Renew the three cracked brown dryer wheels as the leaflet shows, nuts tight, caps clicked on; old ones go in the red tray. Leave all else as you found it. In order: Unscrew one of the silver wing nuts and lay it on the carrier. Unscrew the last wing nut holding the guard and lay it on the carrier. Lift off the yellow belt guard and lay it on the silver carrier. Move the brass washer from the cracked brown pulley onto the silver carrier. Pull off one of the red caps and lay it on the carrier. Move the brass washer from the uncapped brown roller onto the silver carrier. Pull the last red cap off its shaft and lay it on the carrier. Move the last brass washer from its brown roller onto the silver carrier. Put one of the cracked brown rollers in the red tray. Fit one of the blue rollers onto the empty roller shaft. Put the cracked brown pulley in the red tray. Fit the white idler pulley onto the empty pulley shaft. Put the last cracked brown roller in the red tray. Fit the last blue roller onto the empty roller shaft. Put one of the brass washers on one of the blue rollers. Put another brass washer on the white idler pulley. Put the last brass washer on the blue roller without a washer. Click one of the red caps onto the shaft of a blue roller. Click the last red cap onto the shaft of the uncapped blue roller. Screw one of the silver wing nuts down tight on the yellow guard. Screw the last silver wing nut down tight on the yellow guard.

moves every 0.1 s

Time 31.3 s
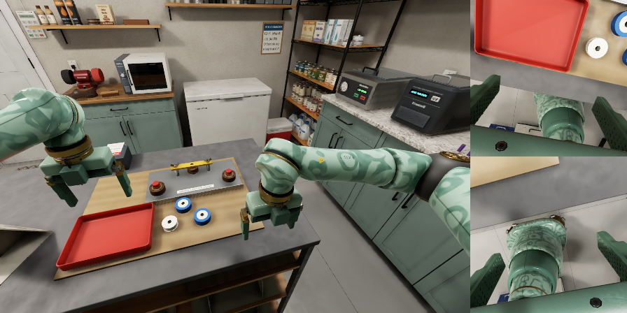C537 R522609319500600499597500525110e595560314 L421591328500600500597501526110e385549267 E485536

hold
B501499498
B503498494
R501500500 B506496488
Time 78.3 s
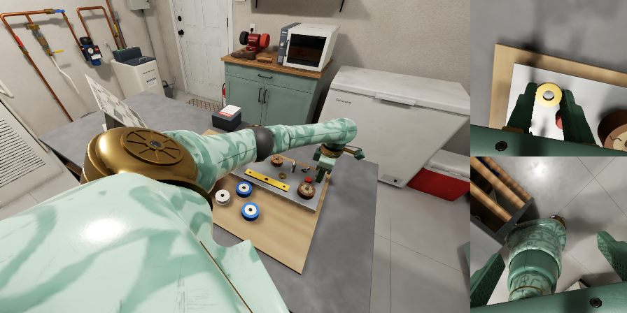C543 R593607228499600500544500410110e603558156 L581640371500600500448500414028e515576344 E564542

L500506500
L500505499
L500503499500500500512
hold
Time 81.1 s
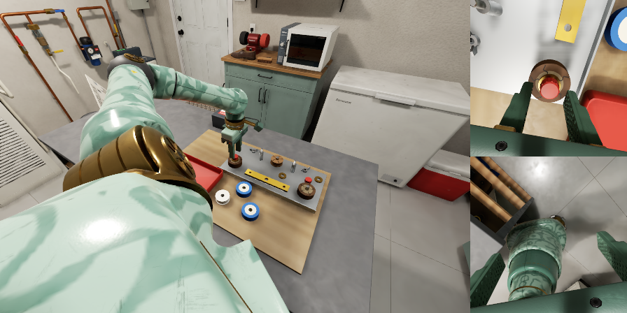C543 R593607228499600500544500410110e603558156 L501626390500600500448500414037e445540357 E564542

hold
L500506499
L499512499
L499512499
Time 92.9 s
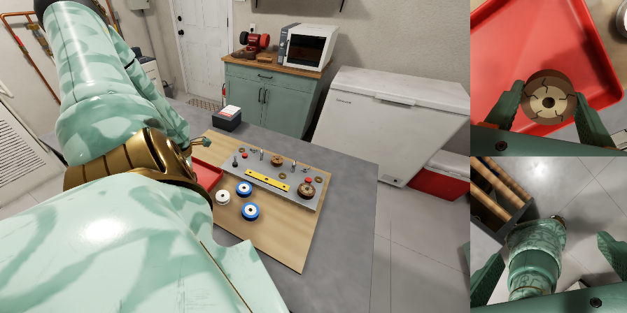C543 R593608228499600500544500410110e603558156 L460633363500600500525500403056e437512346 E564542

L500500500
hold
L500506500500499500500e498507502
L500516500
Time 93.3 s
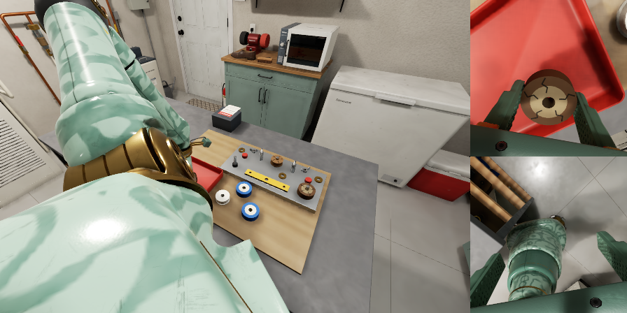C543 R593608228499600500544500410110e603558156 L460635363500600500526500403056e436514346 E564542

L500521500
L500519500
L500513500
L499506500
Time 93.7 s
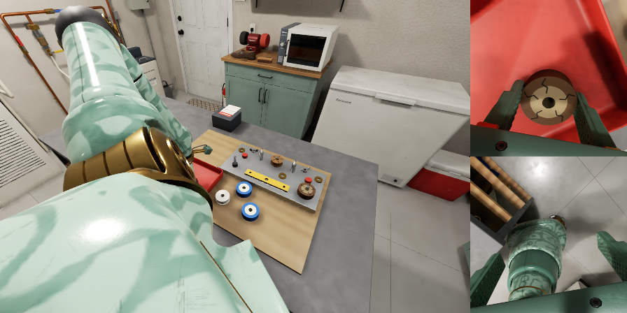C543 R593608228499600500544500410110e603558156 L460642363500600500526500403056e437520349 E564542

L499506500500500500512
hold
L500503501500500500500
hold
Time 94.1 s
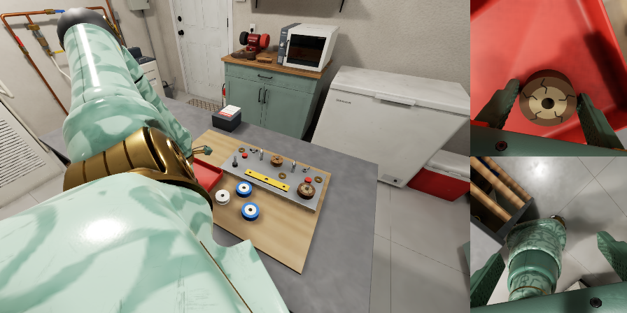C543 R593608228499600500544500410110e603558156 L459643363500600500526500403068e437521350 E564542

L500494501
L500479501
L511472499500498500500
L531478495500495500500
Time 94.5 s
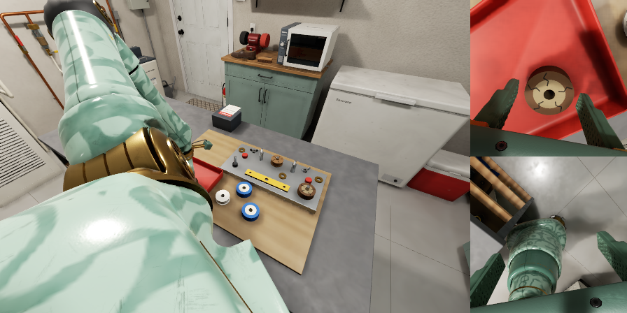C543 R593607228499600500544500410110e603558156 L461636363500600500527500404068e437515347 E564542

L545487494499492500500
L549495495499492500500
L550498495500492500503
L550499494500492499500
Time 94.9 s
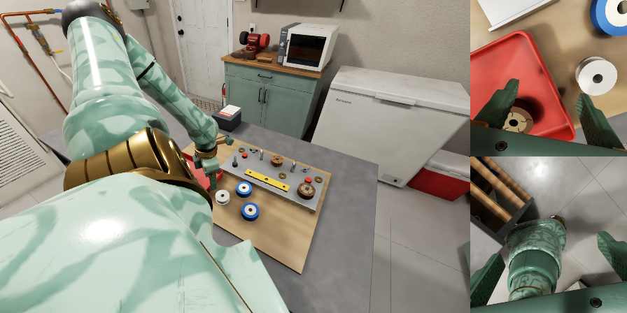C543 R593608228499600500544500410110e603558156 L482632361499600500538500408071e441519351 E564542

L550501494500492499500
L550503494500491500500
L544507495500492500500
L536511497500493500500
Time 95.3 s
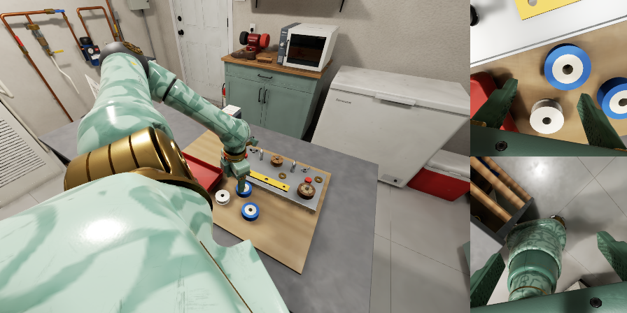C543 R593608228499600500544500410110e603558156 L503634359499600500550500413071e445537356 E564542

L523510497500495499500
L510505498
hold
hold
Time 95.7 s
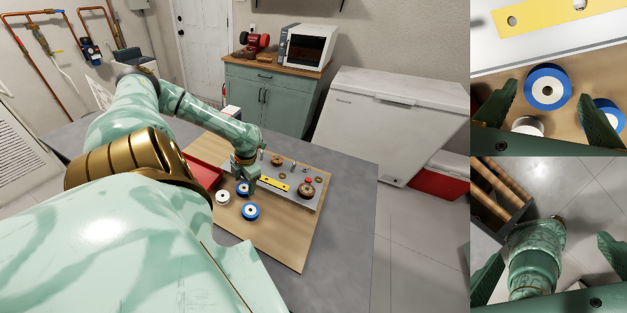C543 R593607228499600500544500410110e603558156 L509637358500600500554500416071e447546358 E564542

hold
hold
hold
L499500500
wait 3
L499503500500485501500
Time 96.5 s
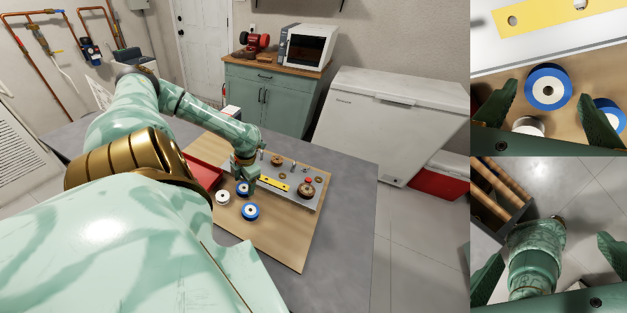C543 R593608228499600500544500410110e603558156 L509637358500600500556500417071e447546357 E564542

L499506501500472501500
L500510500500473500500
L500512499500480500500
L500510500500490500500
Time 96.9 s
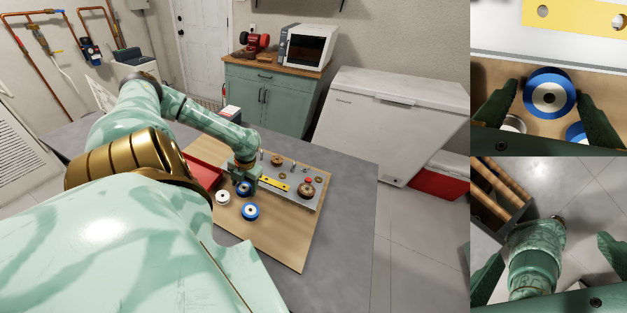C543 R593608228499600500544500410110e603558156 L509642358499600500581500442071e447549358 E564542

L500508500500497500500
hold
L500501500500500500460
L500499500500500500460
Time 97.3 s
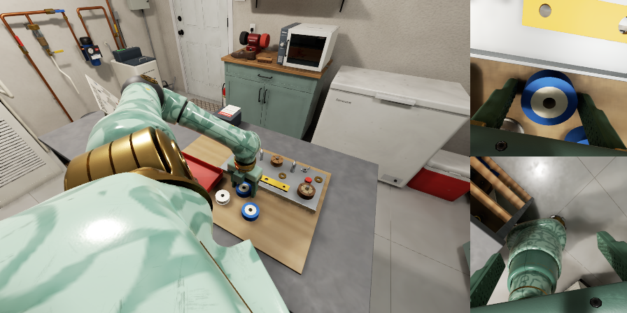C543 R593608228499600500544500410110e603558156 L509643358499600500582500443058e448551357 E564542

L500499500500500500460
L499500500500500500490
L499497500500503499490
L500483501500514499490
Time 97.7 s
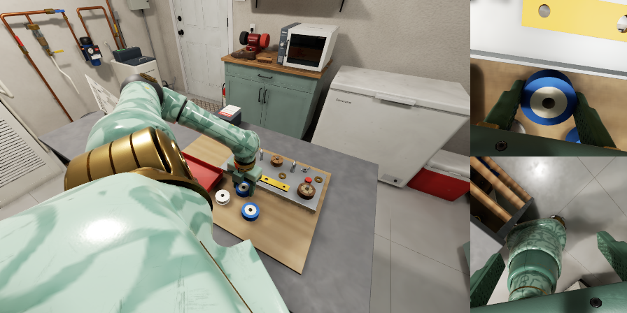C543 R593608228499600500544500410110e603558156 L509642358500600500579500439057e447550357 E564542

L500467503500527500500
L499458507500537500500
L499457513500541500500
L499462524500543500500
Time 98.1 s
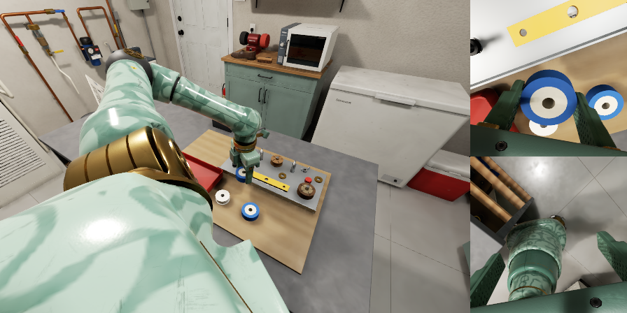C543 R593608228499600500544500410110e603558156 L509625363500600500535500406057e445538357 E564542

L498470533500543500500e495491497
L498482541501544500500
L498493543501543500500
L498507536501539500500
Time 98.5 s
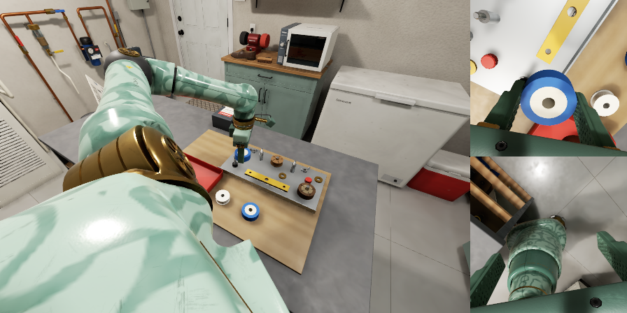C543 R593608228499600500544500410110e603558156 L508618380500600499471499404056e445538356 E564542

L498516527501533499500
L499513514501520500500
L499505504501507500500
hold
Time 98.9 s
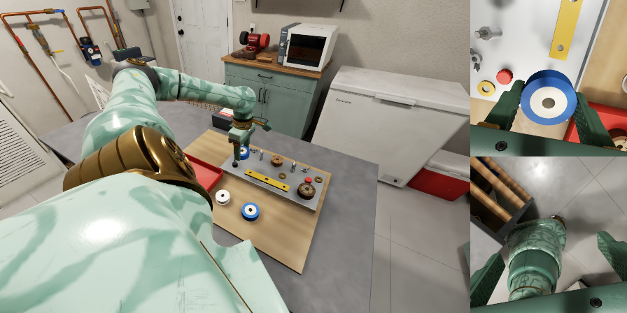C543 R593608228499600500544500410110e603558156 L508623386500600500448499414056e446543357 E564542

hold
hold
hold
L489503507
L479507513
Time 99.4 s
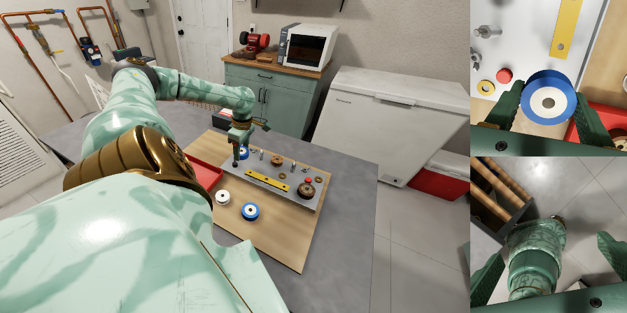C543 R593608228499600500544500410110e603558156 L506623387500600500448500414056e446542357 E564542

L483508510
L492509505
L497510501
L500511500
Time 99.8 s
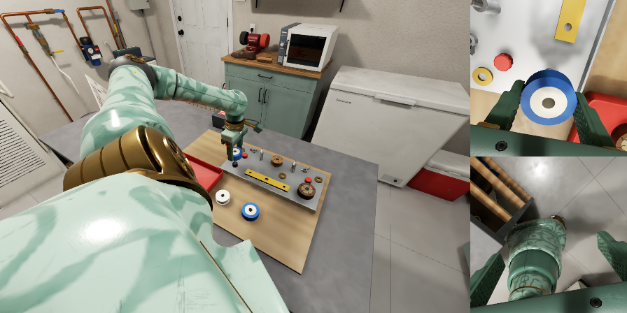C543 R593608228499600500544500410110e603558156 L501628390500600500448500414056e445541357 E564542

L500515500
L500518500
L500519500
L499517500501500500513
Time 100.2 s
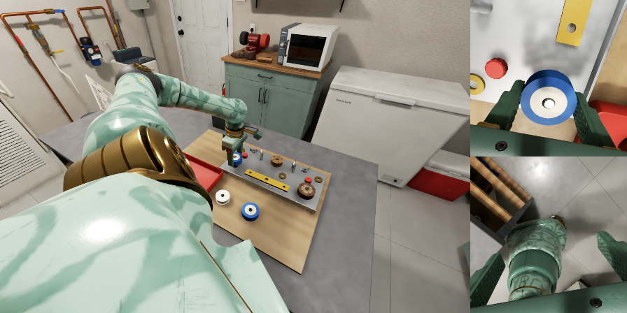C543 R593608228499600500544500410110e603558156 L501635390500600499448499414056e447546358 E564542

L500510500
L500503500500500500500
hold
L500496499
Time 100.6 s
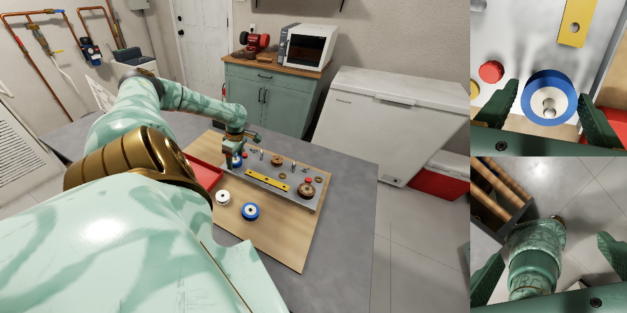C543 R593608228499600500544500410110e603558156 L501638390500600500448500414069e447548358 E564542

L503482499
L508467500
L524467500500500500497
L541475500
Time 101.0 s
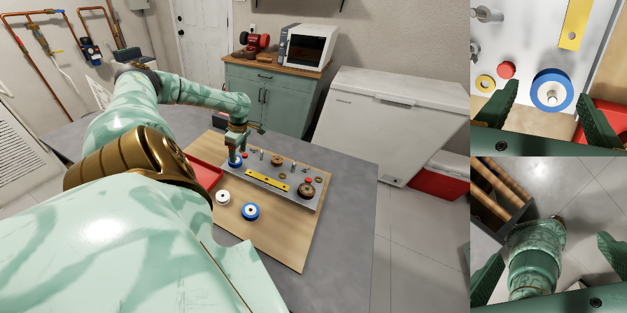C543 R593608228499600500544500410110e603558156 L506627390500600500448500414067e448546358 E564542

L551486500
L554493501
L556499500
L554503500
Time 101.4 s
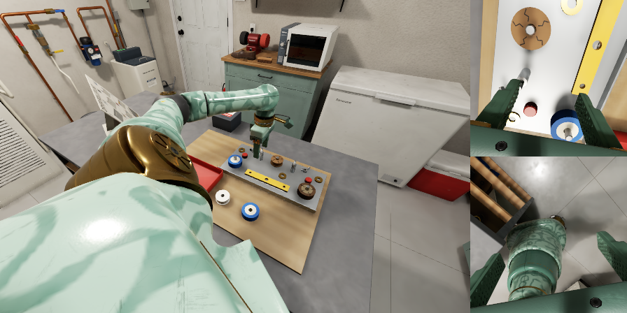C543 R593608228499600500544500410110e603558156 L529623390500600500449500414066e464564359 E564542

L545511500500500500497
L533516499
L518512499
hold
